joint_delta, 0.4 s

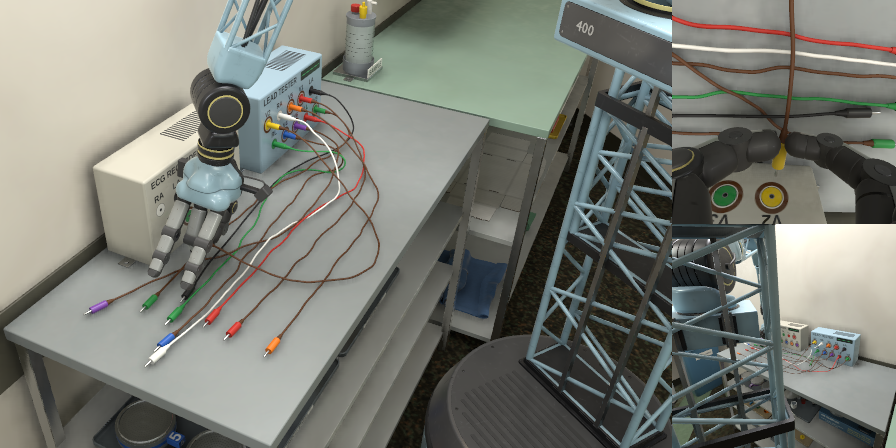R joints 27 68 6 89 -16 17 -50, 743 -277 46, 12 -4 -99, 76 65 7, 3, tips 0 -15 157, 30 126 156, 0 11 160, -30 124 157. Torso joints 756. Base. Camera 1052 678 790, -42 -70 -57, -87 49 4

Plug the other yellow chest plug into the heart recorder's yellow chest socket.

R529515531458499559472497t500511493i500500500m500484491r500502498 B500500500
